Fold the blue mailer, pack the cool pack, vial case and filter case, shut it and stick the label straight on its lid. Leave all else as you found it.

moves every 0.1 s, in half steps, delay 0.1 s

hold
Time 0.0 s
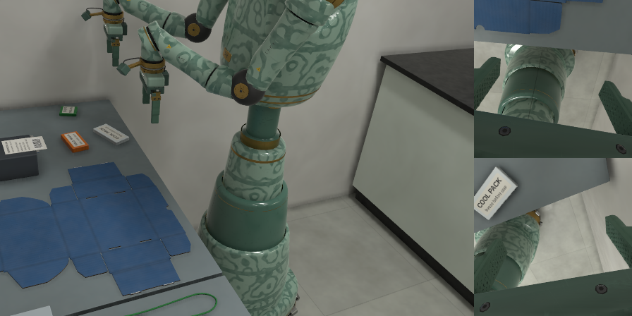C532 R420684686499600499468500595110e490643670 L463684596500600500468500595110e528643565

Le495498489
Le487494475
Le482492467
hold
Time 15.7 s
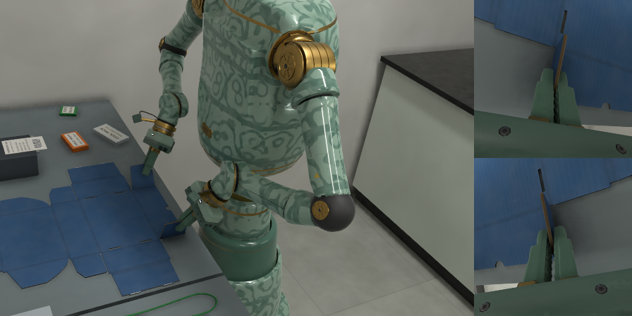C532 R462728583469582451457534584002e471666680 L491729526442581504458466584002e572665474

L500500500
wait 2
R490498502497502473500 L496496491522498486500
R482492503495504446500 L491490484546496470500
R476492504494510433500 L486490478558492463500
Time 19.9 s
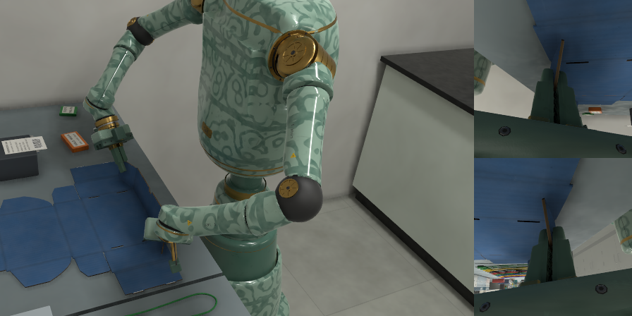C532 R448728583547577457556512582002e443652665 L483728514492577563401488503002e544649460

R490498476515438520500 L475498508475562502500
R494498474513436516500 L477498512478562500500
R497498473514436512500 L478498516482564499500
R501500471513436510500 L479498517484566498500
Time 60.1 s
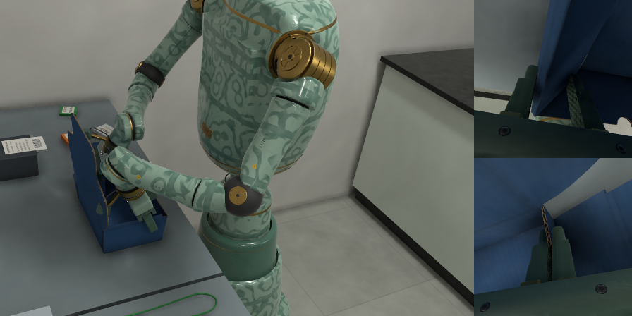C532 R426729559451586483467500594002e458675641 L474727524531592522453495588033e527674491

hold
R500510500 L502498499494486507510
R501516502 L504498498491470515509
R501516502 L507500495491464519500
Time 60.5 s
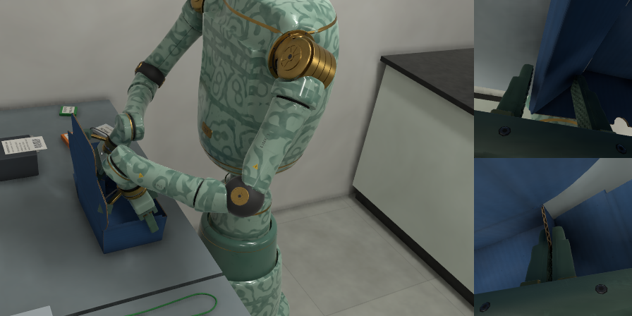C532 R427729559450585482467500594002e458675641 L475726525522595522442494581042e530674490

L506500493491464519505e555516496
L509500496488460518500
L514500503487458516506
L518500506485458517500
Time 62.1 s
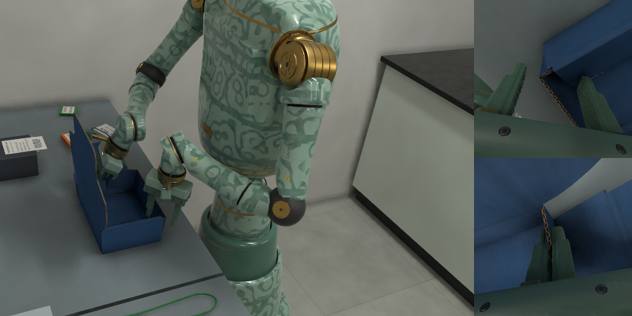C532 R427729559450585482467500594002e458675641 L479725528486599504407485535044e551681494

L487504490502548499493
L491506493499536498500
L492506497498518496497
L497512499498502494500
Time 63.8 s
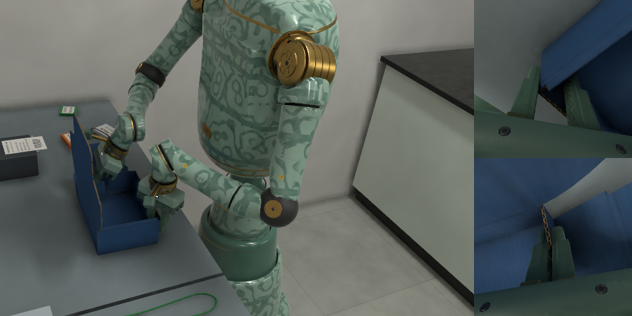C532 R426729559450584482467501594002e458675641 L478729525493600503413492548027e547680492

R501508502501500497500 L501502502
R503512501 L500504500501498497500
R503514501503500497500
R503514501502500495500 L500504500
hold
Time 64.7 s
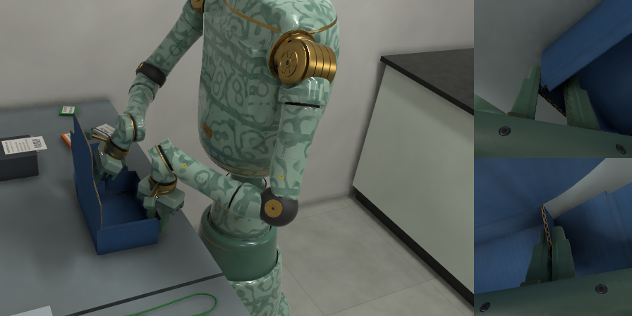C532 R426729559449584482467501594002e458675641 L478729524493600504412492546024e548680492

L502510490499502498490
L503510492499502498490
R501514502
hold
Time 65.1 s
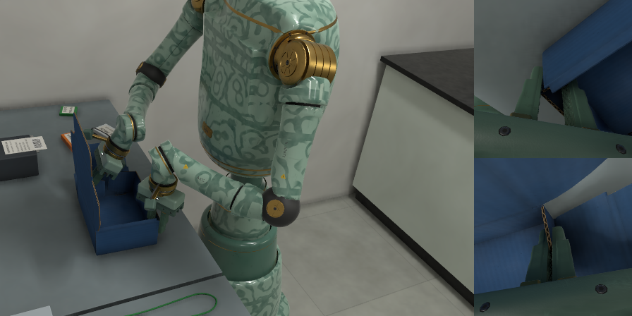C532 R426729559450584482467501594002e458675641 L478729524492600504411491545022e548679492

hold
L502510495498510496510
L501510493499526487504
L498506490503542477500
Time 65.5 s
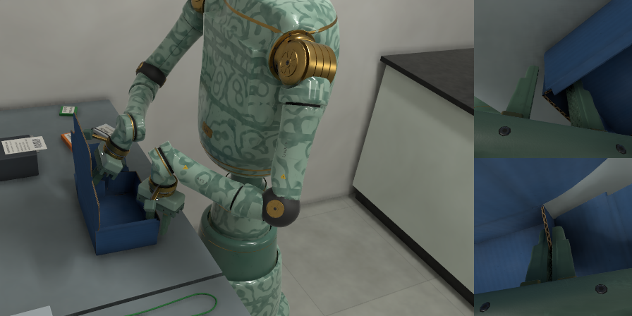C532 R426729559450584482467501594002e458675641 L478730523498600505416496554033e547679492

L495506489509550475500
L495508487516550476500
L493510488520550474500
L489514489519550473490
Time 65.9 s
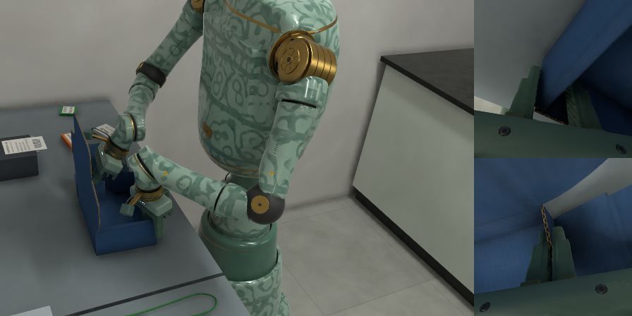C532 R427729559450585482467501594002e458675641 L477731521516598513436500577028e536676489

L483516490517546473494
L479514496515540474500
L483508496508524484500
hold
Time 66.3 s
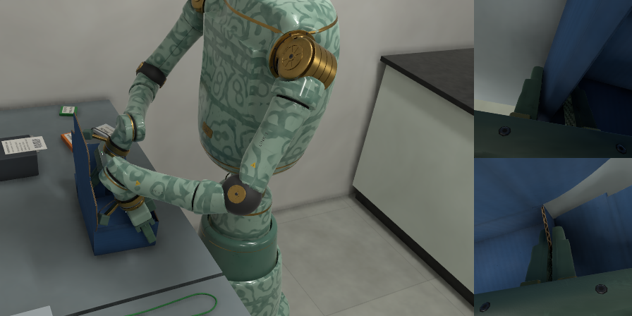C532 R426729559450585482467501594002e458675641 L474733519536592516459501591023e524673492

hold
hold
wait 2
L498502494502502499496
L498502490501506497490
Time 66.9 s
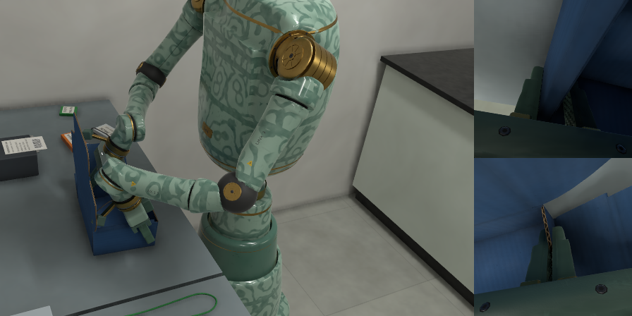C532 R426729559450584482467501594002e458675641 L474733519536592516460500591023e523673492

L498502490501504497490
L498502496500500500492
hold
hold
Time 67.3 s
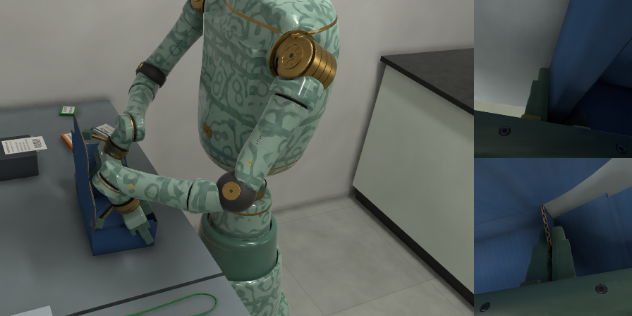C532 R426729559450585482467500594002e458675641 L474734518538591516462500592009e523672492

hold
L496500502500500500496
hold
L496500502500500500513
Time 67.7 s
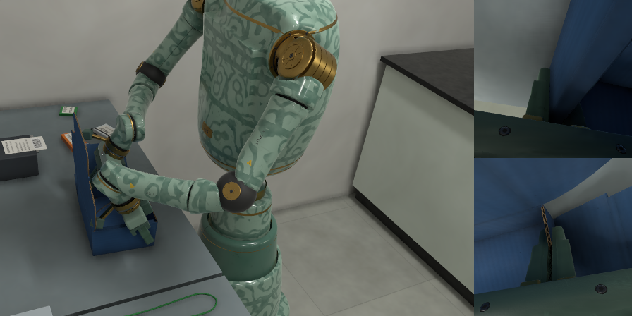C532 R426729559450585482467500594002e458675641 L474734517538591515462500593008e523672492

L499502498496498500500
L501506491490498498500
L504510490492500497500
L502514490
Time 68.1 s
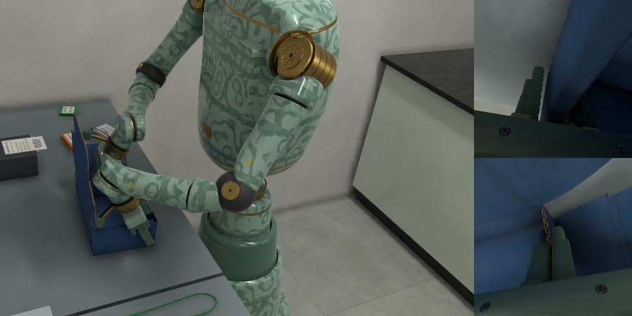C532 R426729559450585482467501594002e458675641 L474734517539591512462504592022e522672492

L503518492
L506520493
L506520493
L508518494501498493492
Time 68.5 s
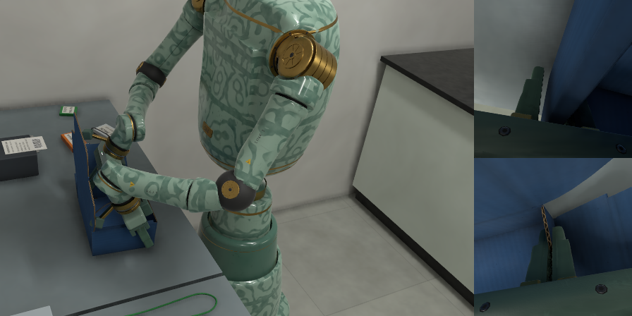C532 R426729559450584482467501594002e458675641 L474735517537592510462505593021e523673493

L508518494
hold
hold
L508516494502498490500
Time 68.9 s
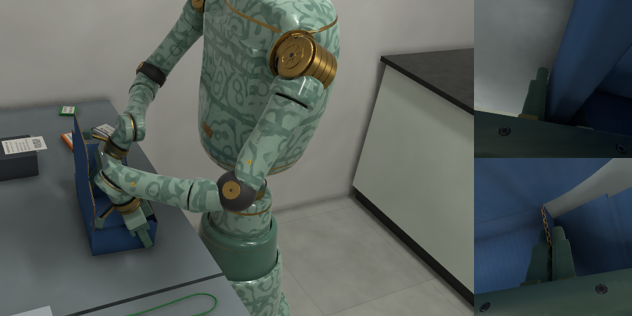C532 R426729559450584482467501594002e458675641 L474736516536593510462505593013e523673493

L509518496
L511522495
hold
L511520495
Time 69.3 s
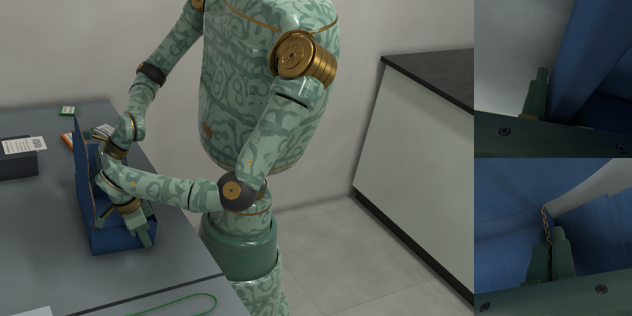C532 R426729559450584482467501594002e458675641 L473736516535593509462505593013e523673493

hold
hold
L511524495
L511530495
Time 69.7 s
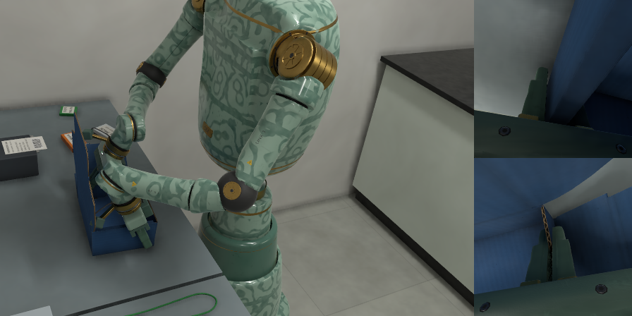C532 R426729559450584482467501594002e458675641 L473736516535593509462505593013e523673493

hold
hold
hold
L516528496
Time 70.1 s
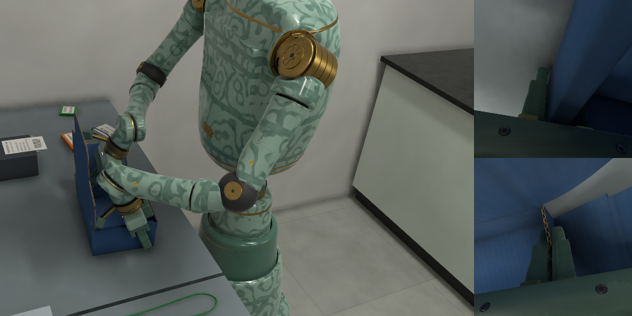C532 R426729559449584482467501594002e458675641 L473737516533594509462505592013e524673493

L516530496
L516530496
hold
hold
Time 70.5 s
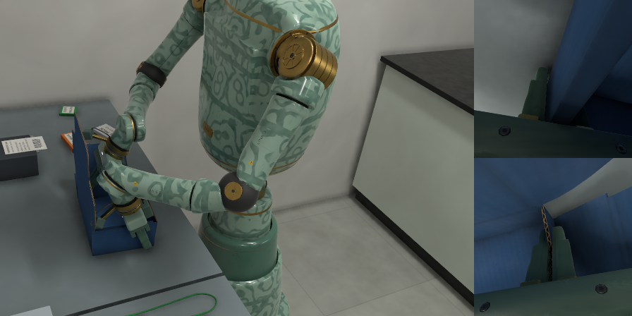C532 R426729559449584482467501594002e458675641 L473737516532594509462505592013e524673493

R497502497500500500500
hold
hold
hold
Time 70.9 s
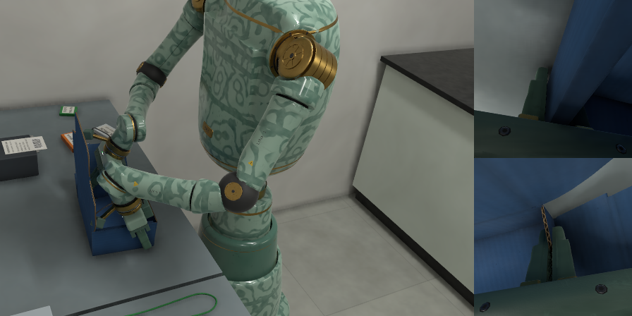C532 R426729559449584481467501594002e458675641 L473737516532594509462505592013e524673493

R497502497502500499524 L514520496505498481505
R499496498501500497525 L514512498
R516466502503506492500 L514510498
R534434508506510489500
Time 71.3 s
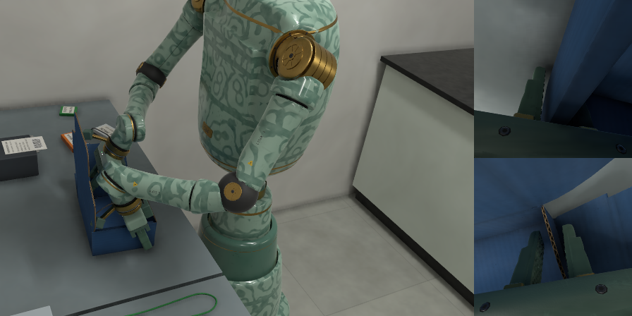C532 R426728559450585482467500594027e459675641 L473737516534594509462505592018e524673493

R538424514509508475500e511506489
R531432522510502457500e495498489 L510514498
R520448526511494443500
R516460528511490439495
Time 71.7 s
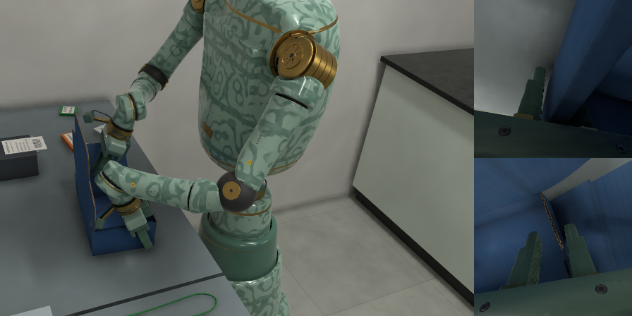C532 R433713563470595489471502596027e459676639 L473736516535593509462505592018e523673493

R514462529512488434500
R514462533512488434494
R511460543509488433500
R511462556506490437497
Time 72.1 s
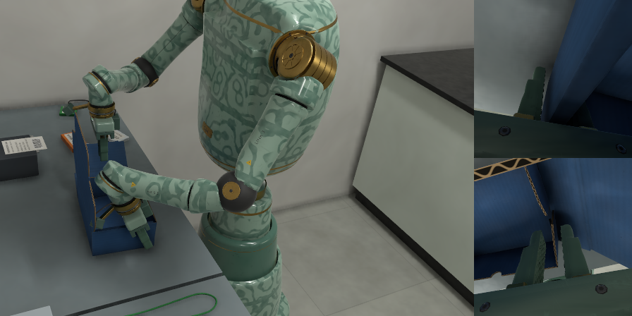C532 R437706570514599497464508593019e448668639 L473736516535593509462505592018e523673493

R505474578497492456500
R499492596488496477496
R494506604482500493500e548508604
R492512599483502501500e561514594
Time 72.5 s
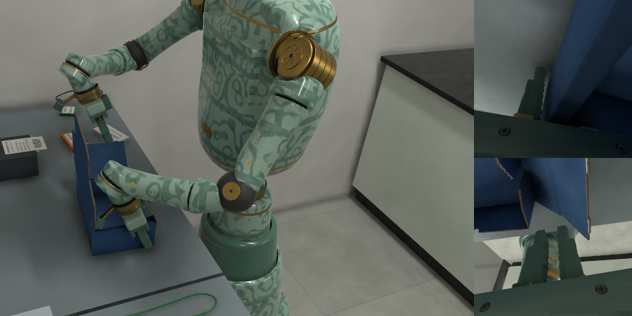C532 R437702587539592494463522590012e449664657 L473736516535593509462505592018e523673493

R496510562490502502500
R499506522
hold
hold
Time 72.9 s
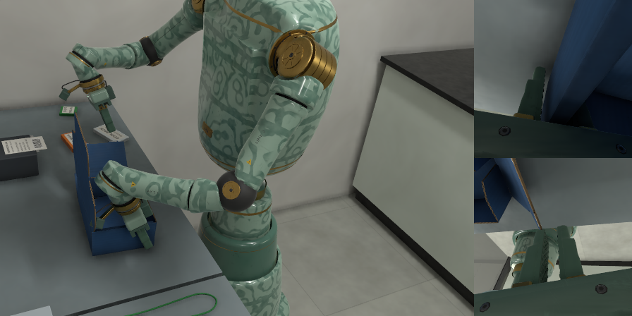C532 R436703598539591487464528589012e454665664 L473736516535593509462505592018e523673493

hold
hold
R498502496
R498502494
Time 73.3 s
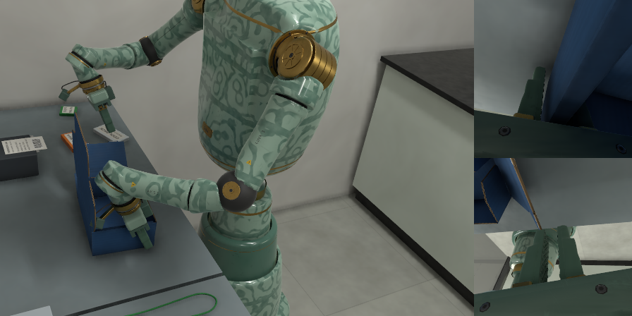C532 R436703598539591488464527589012e454665664 L473736516535593509462505592018e523673493

hold
hold
hold
R505512507482500493500
R512528512463500485488
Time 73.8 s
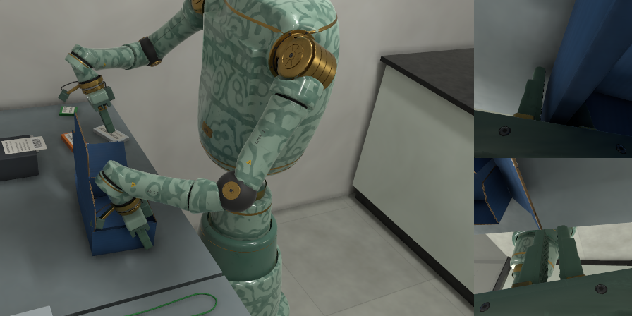C532 R436703597539591487464528589012e456666665 L473736516535593509462505592018e523673493

R513552510459502485500e578550500
R510572498467502488500e573554472
R514578472475500491500e559552449
R520572448477500492500e545546436
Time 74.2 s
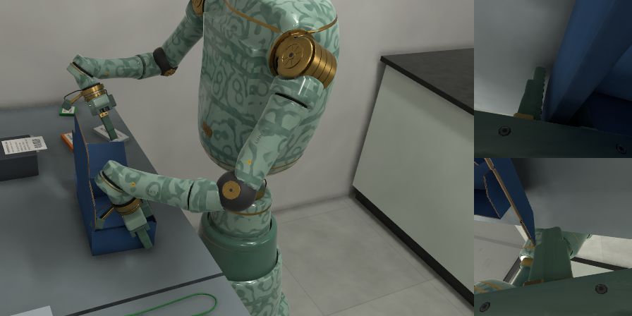C532 R438715599548580464469554578000e470676661 L473736516535593509462505592018e523673493

R525564431480500493500e537538428
R526554428482500494500e532530430
R518536449490500498500
R507518475498500501523
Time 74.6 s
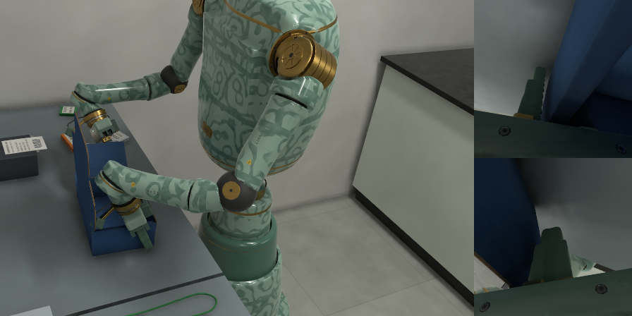C532 R444728586552571453472567569000e477683648 L473736516535593509462505592018e523673493

R504500488510500504500 L509516501504500490500
R506482484520500507540 L510516502
R511468476524500505529
R509452466521500504510
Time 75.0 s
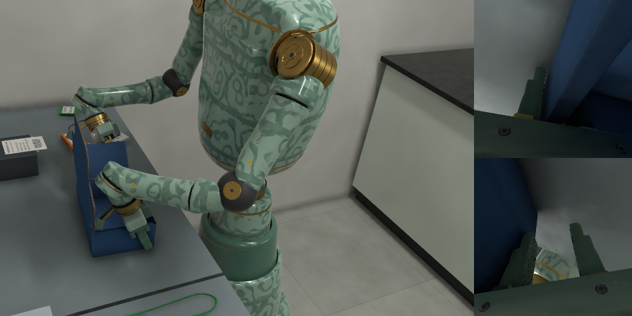C532 R445726583549577458470560574051e476682649 L473736516535593510461505592018e523673493

R514452455519500503500e469492483
R520464444517498504500
R519478447518498506500
R515490457518500506500
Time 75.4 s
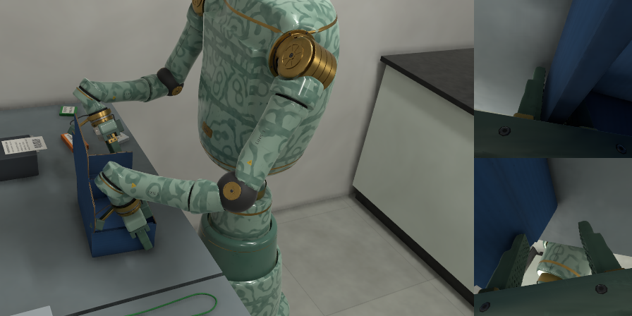C532 R448717574546583469467548581055e470681644 L473736516535593510461505592018e523673492

R511504465518500506500
R509512470516500506500
R505510481510500504500
hold
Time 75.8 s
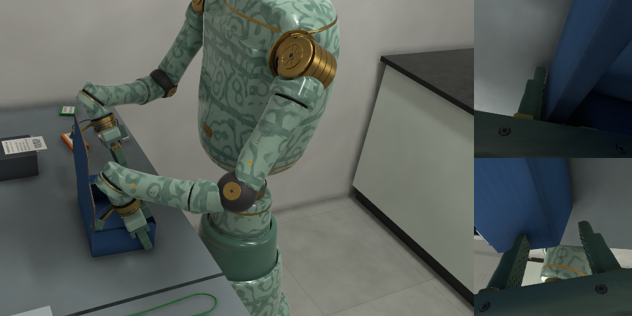C532 R451718567541589479465536586055e467680638 L473736516535593510461505592018e523673493

R500504500
hold
R501504497
R504512483508498499500e499500472
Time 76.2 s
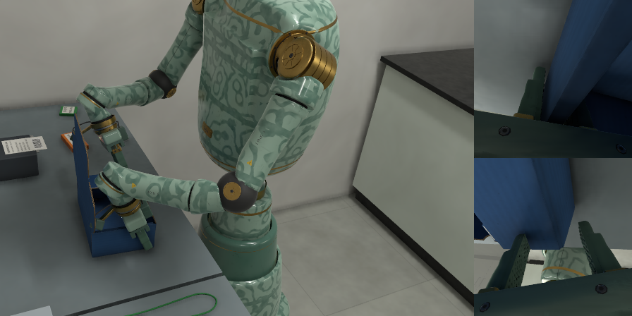C532 R451718567541589480465536587055e467680638 L473736516535593510461505592018e523673493

R507522471517498499500
R506530478522498501500
R500534496524498505494
R498530505521500509500
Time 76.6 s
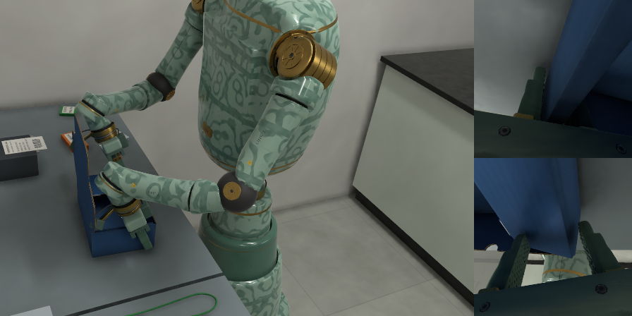C532 R452722563541591491464525590052e466679630 L473736516535593510461505592018e523673493

R497524508519500509492
R497520508518500507500
R497520508519500505492
R496524506520500500500
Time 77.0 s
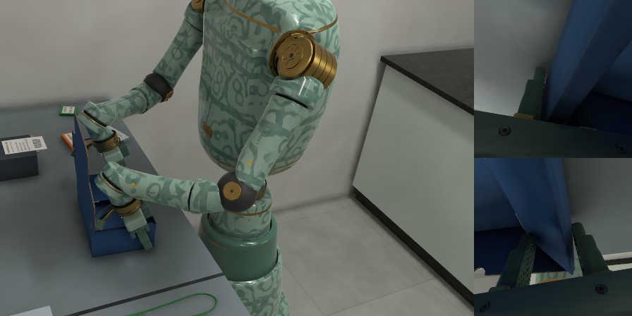C532 R452727565535593504463510592034e465678627 L473736516535593510461505592018e523673493

R496530506520498496497
R496530506516500496500
R498526510507500497500
R498516510
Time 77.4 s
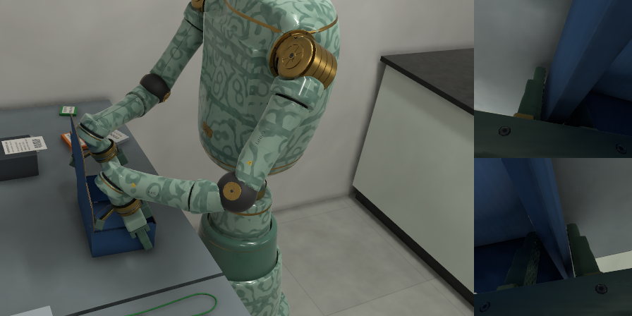C532 R451732565537592515463500593031e464677622 L473736516535593510461505592018e523673493

R497508508502500499500
hold
hold
hold
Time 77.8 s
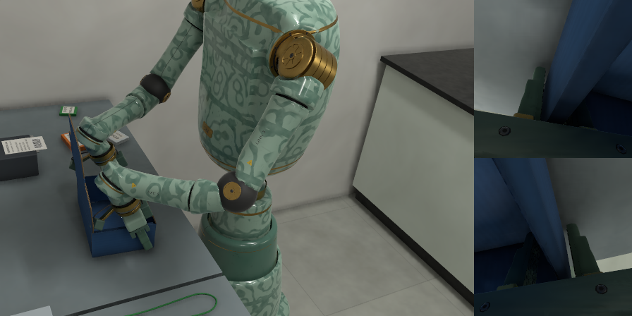C532 R451733566538591515463500593031e464677622 L473736516535593510461505592018e523673493

R499504507500500500489
R500504511500500500475
hold
R503502501504500498513
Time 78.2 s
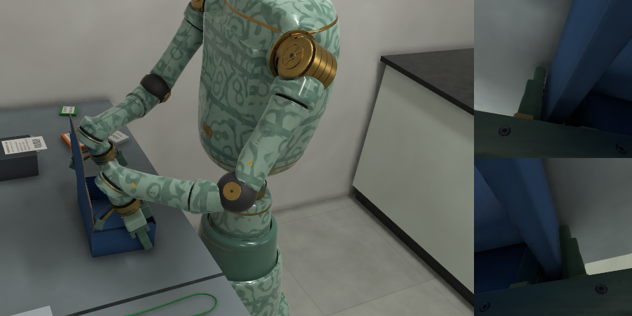C532 R451734567537592514463501593009e464678624 L473736516535593510461505592018e523673493

R500504506509500501500
R498506510512500502500
R496512510e506502493
R498516510504500500500
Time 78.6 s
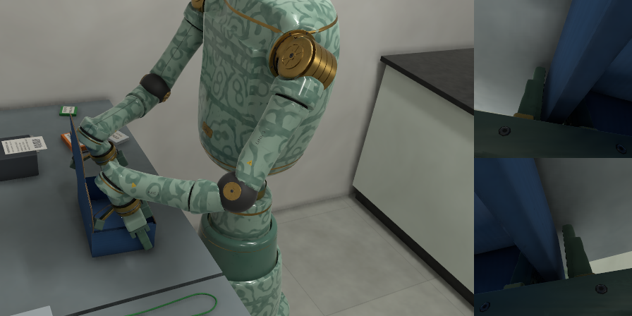C532 R451734568536591518463496593023e464677622 L473736516535593510461505592018e523673493

R498520510
R498522512
R500522511
R502520510504500494491
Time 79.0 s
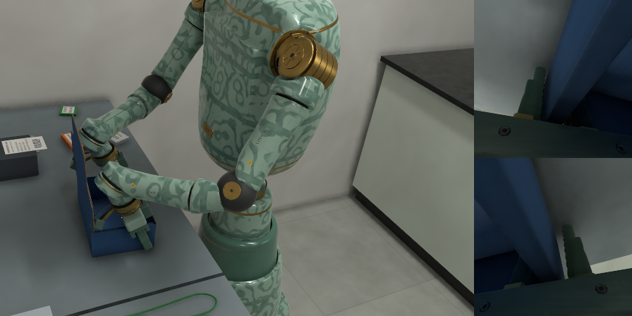C532 R450735568533593518463495593022e465678622 L473736516535593510461505592018e523673493

R502518510503502492500
hold
hold
hold
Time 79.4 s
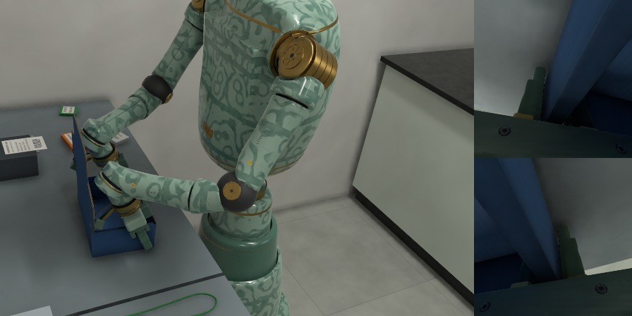C532 R450736568532593518463495593014e465678623 L473736516535593510461505592018e523673493

R503518512
R503522512
hold
hold
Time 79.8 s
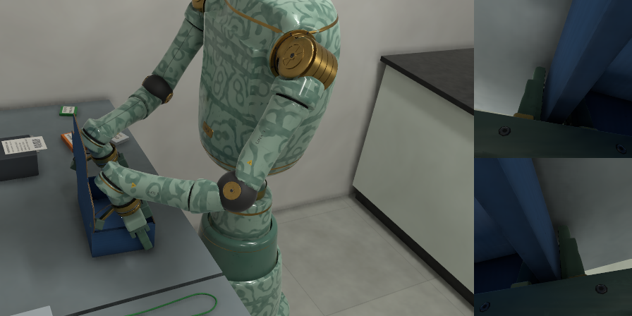C532 R450736568532593517463496593014e465678623 L473736516535593510461505592018e523673493

hold
R504526514
R504530514
hold
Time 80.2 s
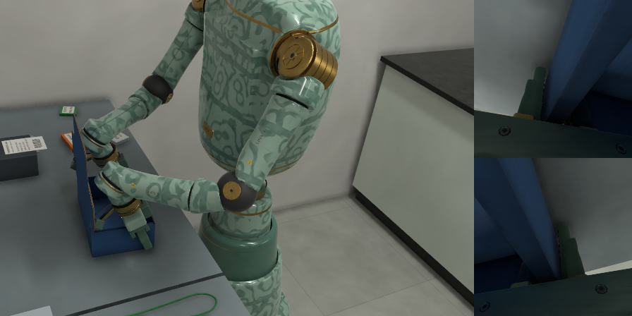C532 R450736568531594517463496593014e465678623 L473736516535593510461505592018e523673493

hold
hold
R505520513509500485509 L510508504502500490504
R507510512508500484500 L508500503504500490500
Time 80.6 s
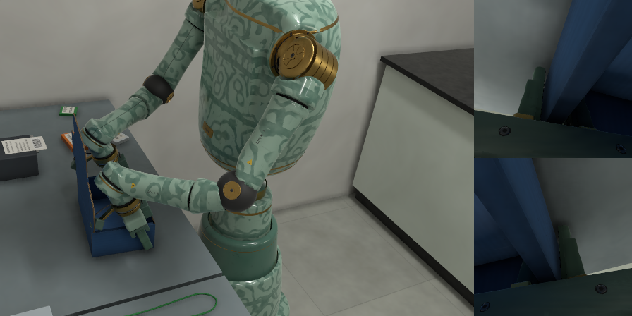C532 R450737568530594516463496593017e466678623 L473736516535593510461505592019e523673493

R509494505501502482500 L497490499508502492500
R508474499496502484507 L487476495510502498507
R502448495492500497500 L486452493506502508500
R495424493490500513508e465484536 L492428497498502520507
